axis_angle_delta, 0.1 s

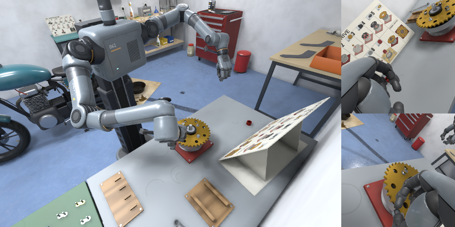R 571 -164 127, 0 -1 -100, -30 95 -1, 1, tips 17 33 107, 25 56 109, 6 44 69, -13 41 61. L 518 348 181, -1 -1 -100, -76 65 0, 8, tips 17 -29 108, 25 -63 109, 6 -44 75, -13 -40 67. Base. Camera 851 -485 668, -51 56 -66, 77 63 -6

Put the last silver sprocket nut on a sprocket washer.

right position: 0.2 5.0 1.5; rotation: 0.07 0.04 1.00 6.6; gripper: 0.0; thumb: 0.0 0.3 -0.1; index: 0.0 -0.2 -0.1; middle: 0.0 0.0 0.1; ring: 0.0 0.0 0.0
left position: 0.0 0.0 0.0; gripper: 0.8; thumb: 0.0 0.0 0.0; index: -0.1 0.0 0.0; middle: 0.0 0.0 0.0; ring: 0.0 0.0 0.0
base: 0.0 0.0 0.0
